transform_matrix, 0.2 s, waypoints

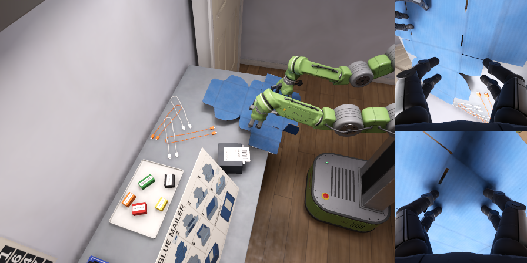R 565 -60 20, 22 1 -98, -57 82 -12, 81, tips 19 -48 146, 18 49 146, -18 48 147, -18 -48 146. L 651 155 110, 20 -43 -88, -1 90 -44, 80, tips 19 47 147, 18 -48 147, -18 -48 147, -18 48 147. Base. Camera 579 966 1036, 27 -55 -79, -94 -32 -9
right matrix: -0.796 -0.565 0.216 0.565 -0.577 0.817 0.012 -0.060 -0.183 -0.115 -0.976 0.020; gripper: 0.081; thumb: 0.019 -0.048 0.146; index: 0.018 0.049 0.146; middle: -0.018 0.048 0.147; ring: -0.018 -0.048 0.146
left matrix: -0.981 -0.006 0.195 0.651 -0.092 0.898 -0.431 0.155 -0.173 -0.440 -0.881 0.110; gripper: 0.080; thumb: 0.019 0.047 0.147; index: 0.018 -0.048 0.147; middle: -0.018 -0.048 0.147; ring: -0.018 0.048 0.147
base: 0.000 0.000 0.000

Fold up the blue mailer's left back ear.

right matrix: -0.786 -0.548 0.287 0.564 -0.571 0.821 0.005 -0.059 -0.238 -0.160 -0.958 0.013; index: 0.018 0.048 0.147; ring: -0.018 -0.046 0.148
left matrix: -0.971 -0.003 0.240 0.690 -0.108 0.899 -0.424 0.169 -0.215 -0.437 -0.873 0.096; thumb: 0.019 0.048 0.147
